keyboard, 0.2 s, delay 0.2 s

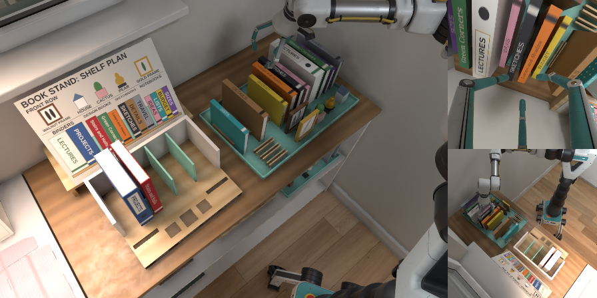R 144 786 856, -25 94 21, -84 -10 -54, 71, tips 0 -42 199, 37 21 199, -36 21 200. Base. Camera 1007, 0 85 52, 100 0 0

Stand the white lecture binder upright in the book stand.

> d15 f6 w25 k1 q2 l3
